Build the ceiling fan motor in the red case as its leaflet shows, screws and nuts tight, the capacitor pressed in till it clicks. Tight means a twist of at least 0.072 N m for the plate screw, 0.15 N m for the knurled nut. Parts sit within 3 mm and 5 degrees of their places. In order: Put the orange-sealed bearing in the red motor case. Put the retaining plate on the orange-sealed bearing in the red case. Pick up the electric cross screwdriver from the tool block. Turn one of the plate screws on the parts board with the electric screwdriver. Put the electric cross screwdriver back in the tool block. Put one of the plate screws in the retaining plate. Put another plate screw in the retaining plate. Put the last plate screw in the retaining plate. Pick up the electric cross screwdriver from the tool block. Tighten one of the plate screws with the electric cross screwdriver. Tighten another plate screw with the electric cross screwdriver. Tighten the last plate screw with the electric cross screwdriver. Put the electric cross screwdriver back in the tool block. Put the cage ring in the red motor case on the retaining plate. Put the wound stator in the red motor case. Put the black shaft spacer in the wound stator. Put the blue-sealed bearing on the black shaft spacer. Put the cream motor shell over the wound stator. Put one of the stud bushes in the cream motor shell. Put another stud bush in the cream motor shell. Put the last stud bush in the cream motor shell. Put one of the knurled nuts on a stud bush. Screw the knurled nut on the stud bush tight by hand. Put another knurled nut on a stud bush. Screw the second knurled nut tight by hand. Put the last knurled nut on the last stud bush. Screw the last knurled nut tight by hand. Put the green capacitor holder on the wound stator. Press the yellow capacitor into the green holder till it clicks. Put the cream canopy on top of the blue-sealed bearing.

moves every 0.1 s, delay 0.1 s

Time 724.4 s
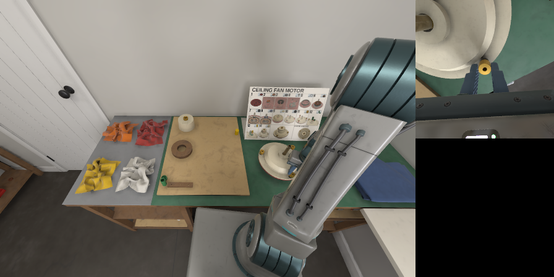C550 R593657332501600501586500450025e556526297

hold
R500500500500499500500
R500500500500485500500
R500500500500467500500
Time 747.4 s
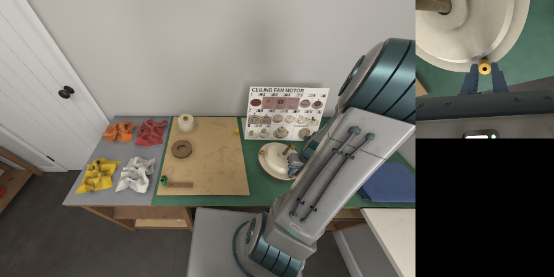C550 R593657332501600502595500469020e558526296

hold
hold
R499499500500499500514
R499499500500499500506
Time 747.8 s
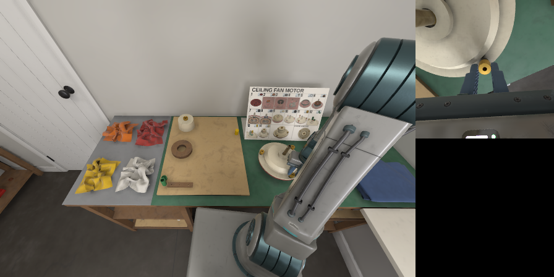C550 R593657332501600502590500456025e557526297

R500500500
hold
R500500500500498500500
R500500500500482500500
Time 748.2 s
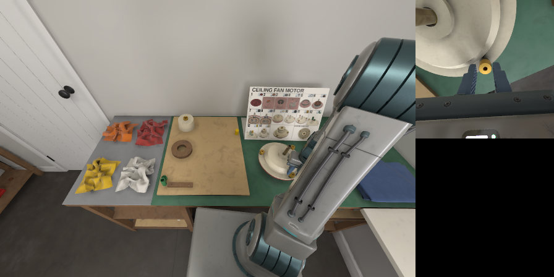C550 R593657332501600502590500456026e557526297

R501500500500461500500
R502500500500449500500
R501500500500446500500
R500500500500446500500
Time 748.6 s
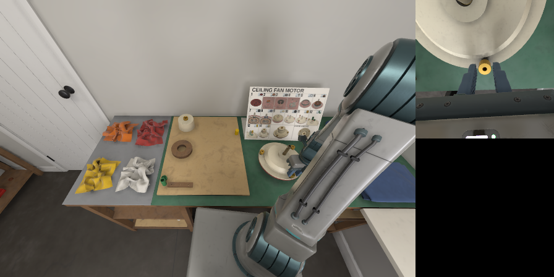C550 R592657331500600502599500512026e559526295

R500501500500447500500
R500501500500464500500
R500500500500485500500
hold
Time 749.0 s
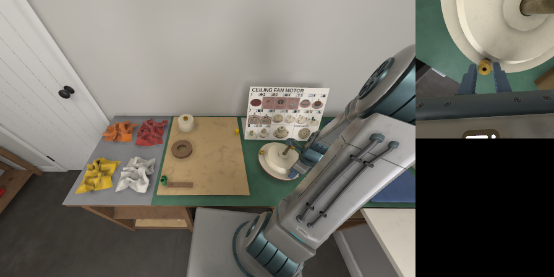C550 R592658331499600502574500567026e563526292

R500500500500500500474
R500500500
hold
hold
R500500500500502500500
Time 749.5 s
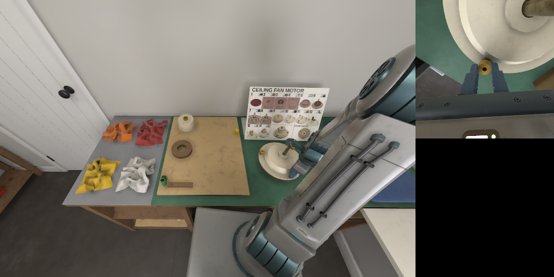C550 R592658331499600502573500568020e563526292

R500500500500518500500
R500500500500539500500
R500500500500551500500
R501500500500553500500
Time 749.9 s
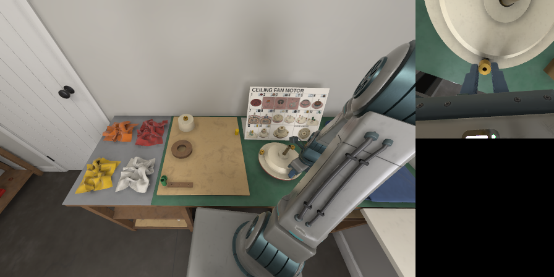C550 R592658331500600502593500536020e562526293

R500500500500554500500e488501510
R500500500500553500514
R500500500500536500505
R500500500500515500500
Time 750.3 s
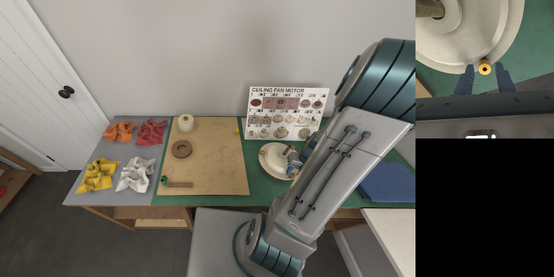C550 R593658332501600502593500462032e557526297

hold
R500499500500498500500
R500499500500482500500
R501500501500461500500
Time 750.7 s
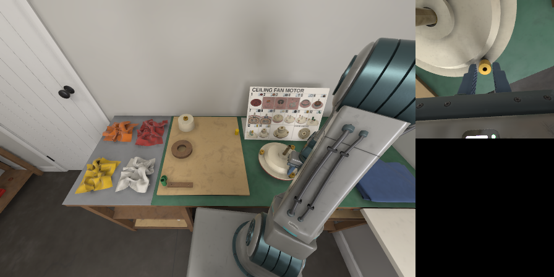C550 R593657332501600502592500460025e557526297

R500500501500449500500
R500500500500446500500
R499500499500447500500
R500501499500448500500
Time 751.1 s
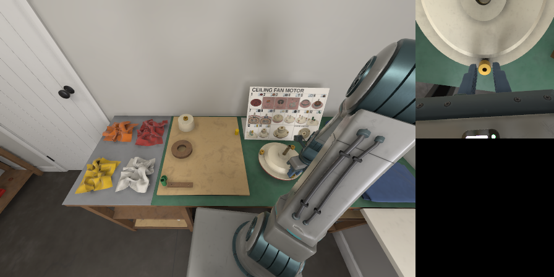C550 R592657331500600502595500531025e560526294

R500501500500464500500
R500500500500485500500
hold
R500500500500500500474
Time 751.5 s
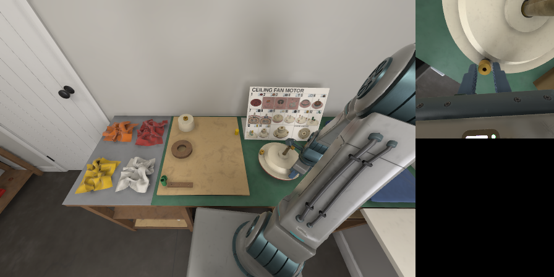C550 R592658331499600502574500568025e563526292

hold
hold
hold
R500500500500502500500
R500500500500518500500
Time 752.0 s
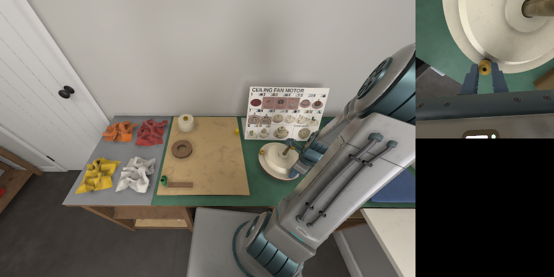C550 R592658331499600502574500568020e563526292

R499499500500539500500
R500499500500550500500
R500499500500553500500
R500499500500553500500
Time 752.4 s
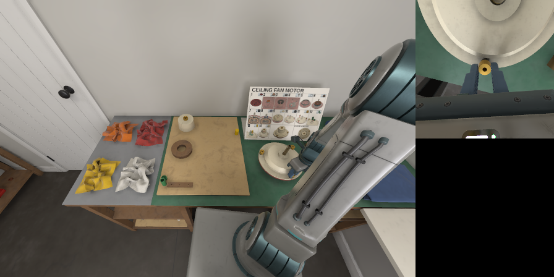C550 R592658331500600502596500527020e561526294

R500499500500552500500
R500499500500535500500
R500499500500515500500
hold
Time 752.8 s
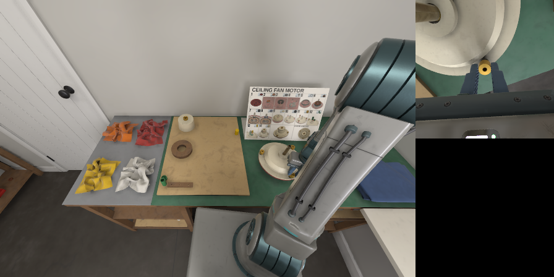C550 R593658332501600502592500460020e557526297

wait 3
R500498500
hold
hold
R500498500500500500514
R500498500500500500506
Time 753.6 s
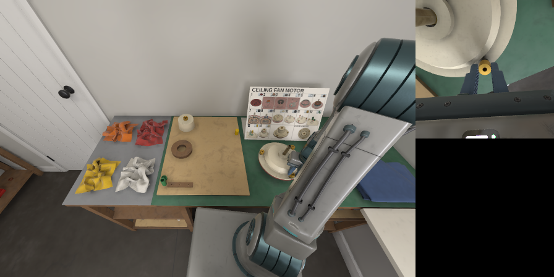C550 R593658332501600502590500457020e557526297

hold
hold
R500500500500491500500
R500500499500472500500
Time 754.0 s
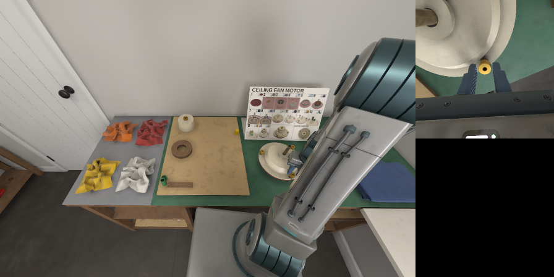C550 R593657332501600502591500458026e557526297

R500500499500455500500
R500500500500448500500
R500501500500447500500
R500501500500447500500
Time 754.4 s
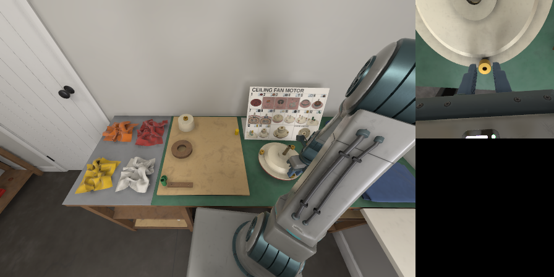C550 R592657331500600502598500522026e560526294

R500500500500456500500
R501499500500476500500
R500500500500492500500
hold
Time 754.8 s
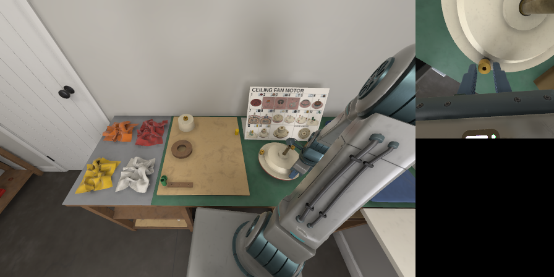C550 R592657331499600502574500567026e563526292

R500500500500501500474
hold
hold
hold
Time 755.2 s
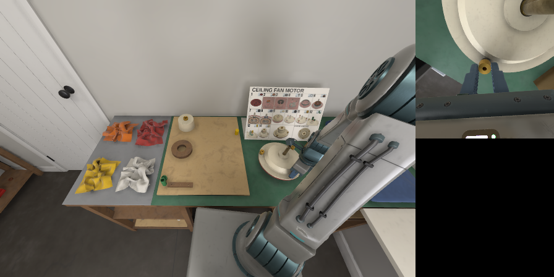C550 R592657331499600502575500567020e563526292

R500500500500508500500
R500500501500527500500
R500500501500545500500
R500500500500552500500
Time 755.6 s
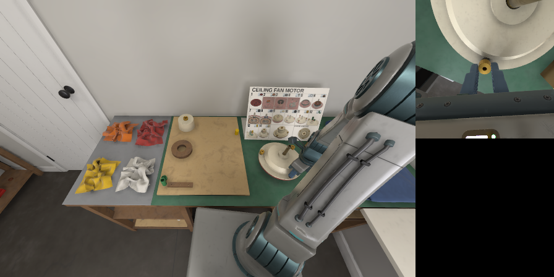C550 R592657331499600502589500545020e562526293

R500500500500552500500
R500500500500552500500e488501510
R500500500500544500515
R500500500500525500505
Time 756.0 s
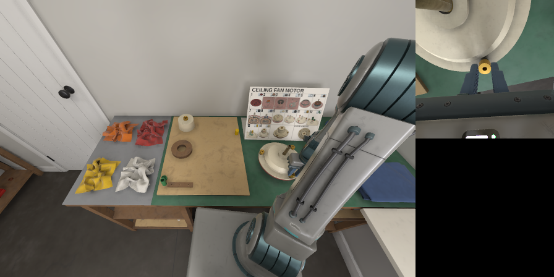C550 R593657332501600502596500471023e558526296

R500500500
hold
R500500500500492500500
R500500500500472500500
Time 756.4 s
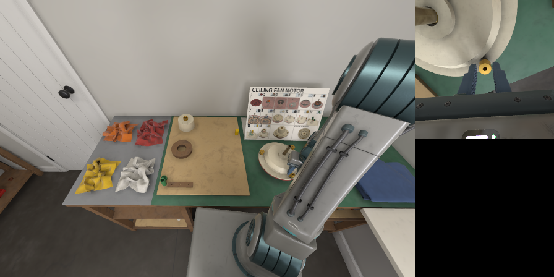C550 R593657332501600502591500459025e557526297

R500500500500455500500
R500500500500449500500
R500500500500448500500
R501500500500448500500
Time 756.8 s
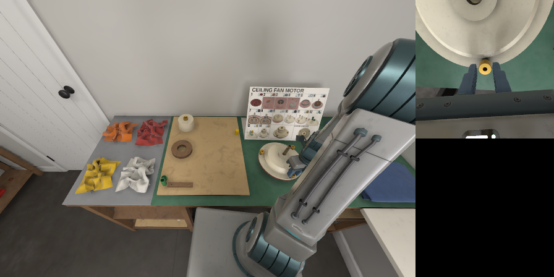C550 R592658331500600502598500521025e560526295

R501500500500456500500
R500500500500475500500
hold
hold
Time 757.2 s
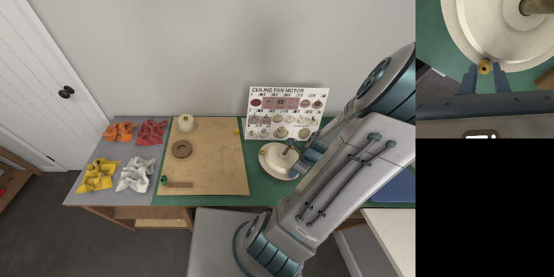C550 R592658331499600501575500567025e563526292

R500500500500501500474
hold
hold
hold
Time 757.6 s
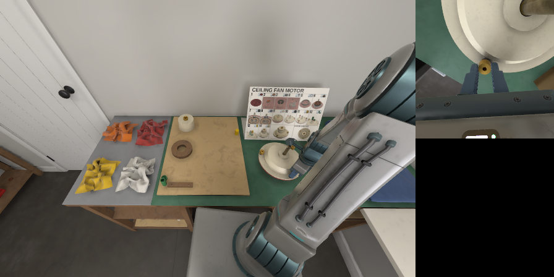C550 R592658331499600501575500566020e563526292

R500500500500508500500
R500501500500527500500
R500501500500544500500
R500501500500551500500
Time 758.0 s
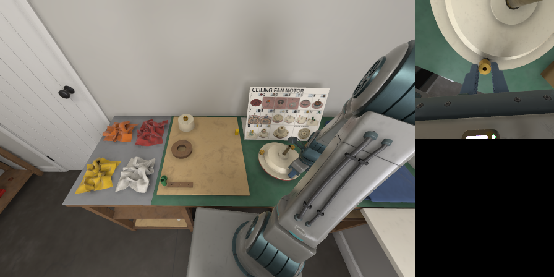C550 R592658331499600502589500545020e562526293

R500501500500552500500
R500501501500552500500
R500500501500544500500
R500500501500525500500
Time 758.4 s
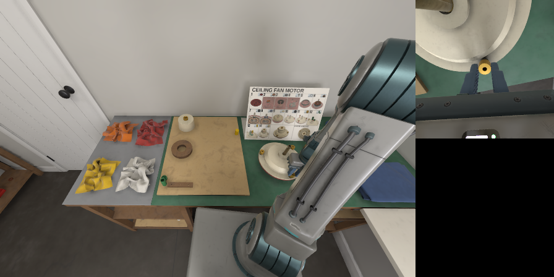C550 R593658332501600502596500472020e558526296

hold
hold
R500500501500500500514
R500500501500500500505
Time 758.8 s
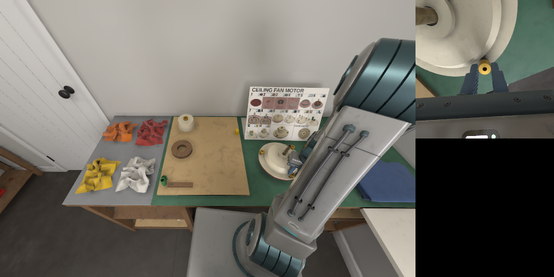C550 R593658332501600502591500459021e557527297

R500500500500498500500
R500500499500482500500
R499500499500463500500
R500500500500452500500
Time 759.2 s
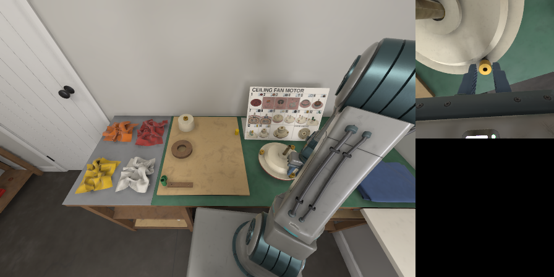C550 R593658332501600502597500475025e558526297

R500500500500449500500
R500500500500448500500
R500500499500450500500
R500500500500466500500
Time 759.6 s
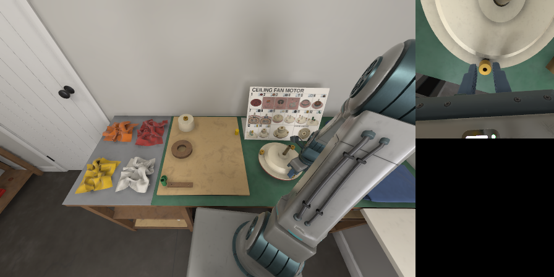C550 R592658331499600501588500548025e561526294

R500500500500486500500
hold
R500500500500500500474
hold
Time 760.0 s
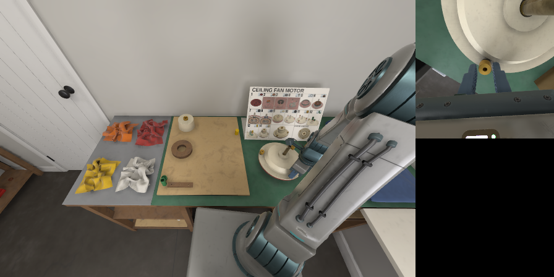C550 R592658331499600501575500566025e563526292

hold
hold
R500500500500502500500
R500500500500517500500
R500500500500537500500
